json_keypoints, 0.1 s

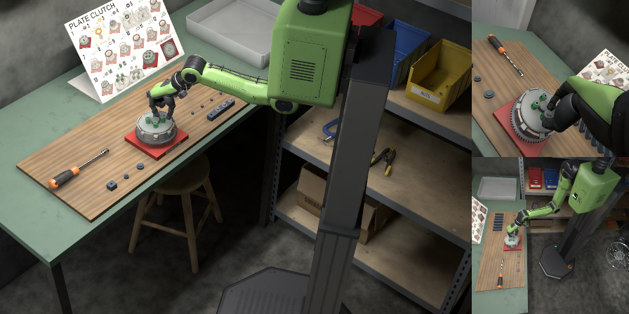R 496 -196 973, 0 0 -100, 99 -12 0, 12, tips 14 28 125, 17 65 126, 7 45 76, -10 41 68. Base. Camera -66 1321 2317, 15 -71 -69, -97 -24 4
{"arm": {"points": [495.8, -196.5, 1093.1, 479.5, -194.4, 973.2, 511.6, -198.4, 973.1], "thumb": [14.5, 27.7, 125.0], "index": [16.9, 65.3, 126.3], "middle": [6.6, 44.9, 75.8], "ring": [-9.9, 41.3, 67.7]}, "base": [0.0, 0.0, 0.000]}

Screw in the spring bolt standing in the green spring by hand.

{"arm": {"points": [495.8, -196.6, 1093.1, 482.8, -195.0, 973.2, 508.4, -198.2, 973.1], "thumb": [0.6, 33.3, 125.0], "index": [28.7, 60.1, 126.3], "ring": [-9.9, 41.3, 66.9]}}
